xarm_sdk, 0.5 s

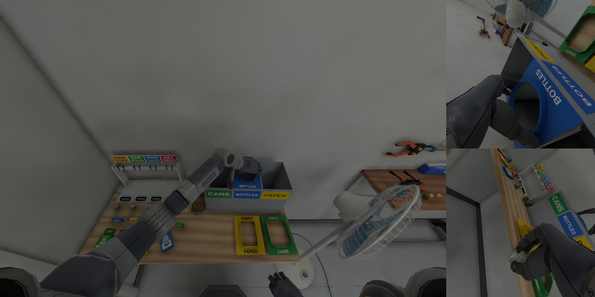R 190 -210 842, 44 0 -90, 55 79 27, 14, tips 16 27 125, 21 55 126, 4 57 126, -13 51 123, -28 51 109. L 590 -117 1056, 45 0 -89, 2 100 1, 96, tips 15 13 122, 21 -109 122, 4 -109 125, -13 -103 121, -28 -102 104. Base. Head 0 42. Camera 116 -1 1649, 74 0 -67, 0 -100 0
right.set_servo_cartesian([189.6, -210.2, 842.3, 163.0, 20.1, 138.8])
right.set_gripper_position(122)
right.move_thumb(15.7, 27.2, 125.0)
right.move_index(21.2, 55.3, 125.6)
right.move_middle(4.3, 56.7, 125.6)
right.move_ring(-13.1, 50.9, 122.6)
right.move_little(-28.0, 51.4, 109.5)
left.set_servo_cartesian([590.0, -116.8, 1056.1, 179.2, 26.6, 178.6])
left.set_gripper_position(850)
left.move_thumb(15.5, 13.4, 122.3)
left.move_index(20.7, -109.4, 121.8)
left.move_middle(4.1, -109.2, 125.1)
left.move_ring(-12.8, -102.5, 121.3)
left.move_little(-28.3, -102.0, 103.6)
base.move(0.0, 0.0, 0.0)
head.move(0.0, 42.1)

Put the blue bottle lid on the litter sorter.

right.set_gripper_position(0)
right.move_thumb(15.2, 31.7, 124.3)
right.move_index(21.1, 53.2, 125.0)
right.move_middle(4.4, 55.9, 125.6)
right.move_ring(-12.8, 49.4, 122.0)
right.move_little(-27.9, 51.3, 109.5)
left.set_servo_cartesian([589.5, -116.5, 1050.4, 179.2, 26.6, 178.6])
left.set_gripper_position(821)
left.move_thumb(13.6, 0.0, 124.4)
left.move_index(20.1, -95.4, 125.6)
left.move_middle(4.9, -95.6, 126.8)
left.move_ring(-13.0, -102.9, 121.4)
left.move_little(-28.4, -102.9, 103.7)
base.move(0.1, 0.0, 0.0)
head.move(-0.1, 42.0)
